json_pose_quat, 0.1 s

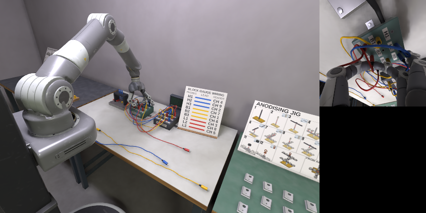R 656 194 86, -4 -19 -98, 90 -43 4, 5, tips 0 -16 159, 30 95 176, 0 12 161, -30 95 176. Camera -100 -551 667, 70 52 -49, 61 -79 4
{"arm": {"position": [0.656, 0.194, 0.086], "rotation": [0.069, 0.843, 0.529, -0.068], "gripper": 0.005, "thumb": [0.000, -0.016, 0.159], "index": [0.030, 0.095, 0.176], "middle": [0.000, 0.012, 0.161], "ring": [-0.030, 0.095, 0.176]}}

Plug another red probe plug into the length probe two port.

{"arm": {"position": [0.654, 0.194, 0.078], "gripper": 0.000, "thumb": [0.000, 0.004, 0.146], "middle": [0.000, -0.019, 0.139], "ring": [-0.030, 0.095, 0.177]}}
